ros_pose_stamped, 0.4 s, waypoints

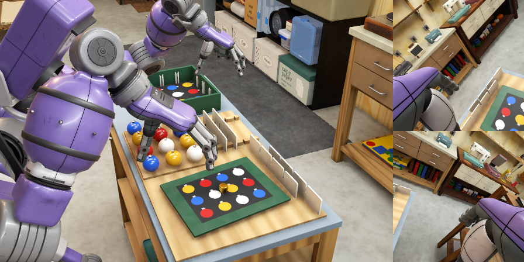R 489 -272 407, 0 0 -100, 100 0 0, 96, tips 15 -12 123, 21 106 124, 4 106 125, -13 107 122. L 569 201 353, 0 0 -100, -100 0 0, 96, tips 15 12 123, 23 -106 124, 6 -106 125, -10 -40 66. Base. Camera 558 -857 825, -4 85 -53, 100 4 -2
right_pose: {position: {x: 0.4893, y: -0.2725, z: 0.4074}, orientation: {x: -0.707, y: -0.707, z: -0.002, w: 0.001}}
right_gripper: {position: 0.0960}
right_thumb: {thumb_x: 0.0149, thumb_y: -0.0120, thumb_z: 0.1231}
right_index: {index_x: 0.0211, index_y: 0.1056, index_z: 0.1242}
right_middle: {middle_x: 0.0039, middle_y: 0.1063, middle_z: 0.1253}
right_ring: {ring_x: -0.0126, ring_y: 0.1067, ring_z: 0.1216}
left_pose: {position: {x: 0.5690, y: 0.2007, z: 0.3530}, orientation: {x: 0.707, y: -0.707, z: 0.000, w: 0.000}}
left_gripper: {position: 0.0960}
left_thumb: {thumb_x: 0.0151, thumb_y: 0.0123, thumb_z: 0.1230}
left_index: {index_x: 0.0232, index_y: -0.1055, index_z: 0.1243}
left_middle: {middle_x: 0.0059, middle_y: -0.1062, middle_z: 0.1253}
left_ring: {ring_x: -0.0100, ring_y: -0.0401, ring_z: 0.0659}
base: {forward: 0.0000, left: 0.0000, turn_left: 0.000}

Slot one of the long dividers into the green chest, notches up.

right_pose: {position: {x: 0.4894, y: -0.2713, z: 0.4077}, orientation: {x: -0.707, y: -0.707, z: -0.001, w: 0.000}}
left_pose: {position: {x: 0.5690, y: 0.2019, z: 0.3528}, orientation: {x: 0.707, y: -0.707, z: 0.000, w: 0.000}}
left_thumb: {thumb_x: 0.0151, thumb_y: 0.0120, thumb_z: 0.1231}
left_index: {index_x: 0.0231, index_y: -0.1057, index_z: 0.1242}
left_middle: {middle_x: 0.0060, middle_y: -0.1062, middle_z: 0.1253}
left_ring: {ring_x: -0.0101, ring_y: -0.0406, ring_z: 0.0659}
base: {forward: 0.0166, left: -0.0278, turn_left: -0.042}
